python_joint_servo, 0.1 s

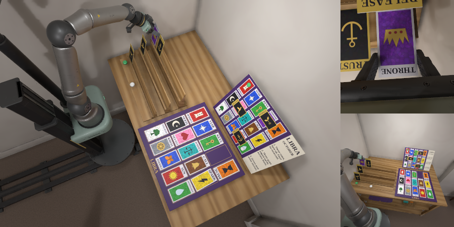R joints -43 16 -13 100 -33 33 56, 591 251 998, 64 -2 -77, 3 100 0, 67. Torso joints 391. Camera 301 -595 1860, 16 35 -92, 91 -41 0
arm.servo_j([-0.746, 0.287, -0.224, 1.753, -0.569, 0.577, 0.978])
arm.gripper.move(0.067)
torso.move(0.391)

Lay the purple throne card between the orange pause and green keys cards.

arm.servo_j([-0.731, 0.243, -0.211, 1.743, -0.542, 0.623, 0.929])
arm.gripper.move(0.066)
